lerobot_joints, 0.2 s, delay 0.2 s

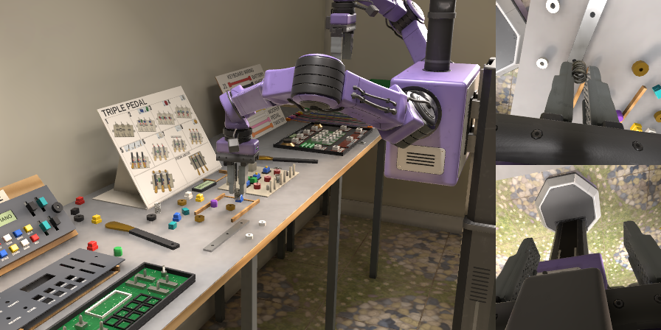R joints 141 44 86 110 87 134 -158, 333 -130 386, 0 0 -100, 0 -100 0, 94. L joints 140 58 34 115 -48 -85 -15, 455 302 107, 0 2 -100, 99 16 0, 16. Torso joints 689. Base. Camera -162 1546 597, 41 -86 -30, -90 -43 0
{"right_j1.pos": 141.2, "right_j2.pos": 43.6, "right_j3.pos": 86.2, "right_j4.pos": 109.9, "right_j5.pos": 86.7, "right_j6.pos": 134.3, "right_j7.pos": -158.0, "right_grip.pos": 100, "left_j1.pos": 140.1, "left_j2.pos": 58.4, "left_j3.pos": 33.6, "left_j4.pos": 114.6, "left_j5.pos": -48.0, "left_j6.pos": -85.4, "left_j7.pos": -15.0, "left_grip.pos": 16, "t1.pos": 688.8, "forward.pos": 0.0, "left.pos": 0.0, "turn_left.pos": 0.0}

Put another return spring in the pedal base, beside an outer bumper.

{"right_j1.pos": 141.2, "right_j2.pos": 43.7, "right_j3.pos": 86.2, "right_j4.pos": 109.9, "right_j5.pos": 86.7, "right_j6.pos": 134.3, "right_j7.pos": -158.1, "right_grip.pos": 100, "left_j1.pos": 134.2, "left_j2.pos": 31.0, "left_j3.pos": 40.1, "left_j4.pos": 109.5, "left_j5.pos": -38.8, "left_j6.pos": -71.0, "left_j7.pos": 23.8, "left_grip.pos": 10, "t1.pos": 688.3, "forward.pos": 0.0, "left.pos": 0.0, "turn_left.pos": 0.0}
